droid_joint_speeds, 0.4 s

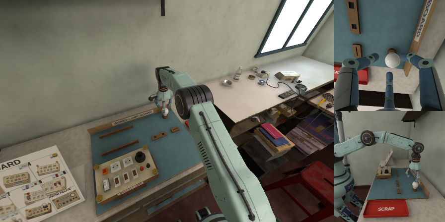R joints 3 55 44 1 72 14, 662 -35 128, 0 1 -100, 95 -31 -1, 54, tips 0 -35 147, 30 18 147, -30 18 147. Torso joints 260. Base. Camera 50 180 732, 67 -26 -70, -36 -93 0

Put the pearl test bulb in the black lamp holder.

[0.04, 0.19, -0.37, 0.00, 0.18, -0.13, 0.62, 0.000, 0.000, 0.000, 0.000, 0.000, 0.000, 0.000, 0.000, 0.000, 0.000, 0.000, 0.000, 0.000]
